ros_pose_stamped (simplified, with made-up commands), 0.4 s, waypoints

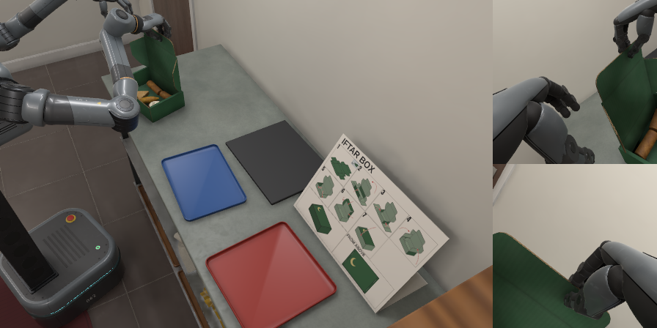R 681 -110 287, 42 -1 -91, 91 0 42, 0, tips 17 36 123, 24 51 125, 6 51 124, -13 51 121. L 659 129 276, 13 -35 -93, -80 52 -30, 60, tips 17 -9 124, 27 -85 125, 6 -85 125, -16 -85 121. Base. Camera -158 -1345 1128, 50 47 -73, 69 -73 0
right_pose: {position: {x: 0.6808, y: -0.1102, z: 0.2869}, orientation: {x: 0.692, y: 0.689, z: 0.150, w: 0.154}}
right_gripper: {position: 0.0000}
right_thumb: {thumb_x: 0.0169, thumb_y: 0.0363, thumb_z: 0.1234}
right_index: {index_x: 0.0238, index_y: 0.0513, index_z: 0.1250}
right_middle: {middle_x: 0.0056, middle_y: 0.0514, middle_z: 0.1238}
right_ring: {ring_x: -0.0129, ring_y: 0.0507, ring_z: 0.1214}
left_pose: {position: {x: 0.6591, y: 0.1290, z: 0.2764}, orientation: {x: 0.454, y: -0.871, z: 0.188, w: 0.026}}
left_gripper: {position: 0.0598}
left_thumb: {thumb_x: 0.0171, thumb_y: -0.0086, thumb_z: 0.1235}
left_index: {index_x: 0.0270, index_y: -0.0846, index_z: 0.1248}
left_middle: {middle_x: 0.0056, middle_y: -0.0851, middle_z: 0.1246}
left_ring: {ring_x: -0.0160, ring_y: -0.0854, ring_z: 0.1209}
base: {forward: 0.0000, left: 0.0000, turn_left: 0.000}

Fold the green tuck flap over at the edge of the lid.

right_pose: {position: {x: 0.6808, y: -0.1102, z: 0.2769}, orientation: {x: 0.660, y: 0.664, z: 0.246, w: 0.253}}
right_gripper: {position: 0.0003}
right_thumb: {thumb_x: 0.0219, thumb_y: 0.0700, thumb_z: 0.1060}
right_index: {index_x: 0.0218, index_y: 0.0284, index_z: 0.1139}
right_middle: {middle_x: 0.0056, middle_y: 0.0432, middle_z: 0.1186}
right_ring: {ring_x: -0.0129, ring_y: 0.0447, ring_z: 0.1184}
left_pose: {position: {x: 0.6587, y: 0.1280, z: 0.2759}, orientation: {x: 0.454, y: -0.871, z: 0.187, w: 0.026}}
left_gripper: {position: 0.0595}
left_thumb: {thumb_x: 0.0173, thumb_y: -0.0085, thumb_z: 0.1235}
left_index: {index_x: 0.0268, index_y: -0.0848, index_z: 0.1248}
left_middle: {middle_x: 0.0056, middle_y: -0.0849, middle_z: 0.1246}
left_ring: {ring_x: -0.0165, ring_y: -0.0855, ring_z: 0.1209}
